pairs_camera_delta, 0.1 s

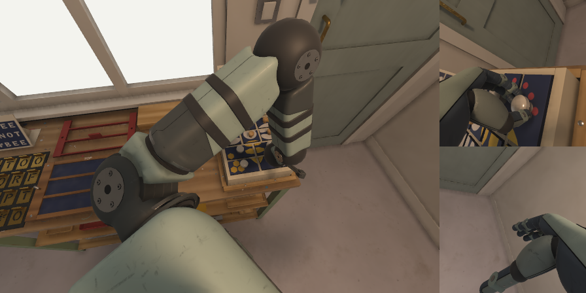R 519 245 263, 0 52 85, 73 -58 36, 81, tips 13 -10 103, 18 89 104, 3 90 105, -11 90 102. L 208 43 689, 0 52 85, -45 76 -47, 20, tips 14 -23 104, 20 -56 105, 4 -56 105, -9 -34 51. Base. Head 47 58. Camera 712, 0 -52 -85

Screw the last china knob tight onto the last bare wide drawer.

R: position x=+0 y=-1 z=+0 rotation rx=+0.0 ry=+0.1 rz=+0.0 | L: position x=-1 y=+0 z=+2 rotation rx=-0.5 ry=+13.0 rz=+21.3 grip=-15 thumb thumb_x=+1 thumb_y=-24 thumb_z=-9 index index_x=-2 index_y=+12 index_z=-4 middle middle_x=+0 middle_y=+12 middle_z=-5 ring ring_x=+0 ring_y=-1 ring_z=-2 | base forward=+0 left=+0 turn_left=+0.0 | head pan=-0.1 tilt=+0.0
